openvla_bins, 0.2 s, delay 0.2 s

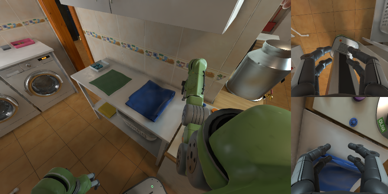R 291 -4 799, 0 68 74, -17 73 -67, 44, tips 18 -30 146, 18 30 146, -18 30 146, -18 -29 146. L -263 427 500, 0 68 74, 67 -54 50, 40, tips 18 28 147, 18 -28 146, -18 -28 146, -18 28 147. Base. Camera 711, 0 -68 -74

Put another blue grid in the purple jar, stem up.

162 135 139 127 126 126 88 128 128 128 128 128 128 128 128 128 128 128 128 128 128 128 128 128 128 80 128 128 128 128 128 128 128 128 128 128 128 128 128 128 128
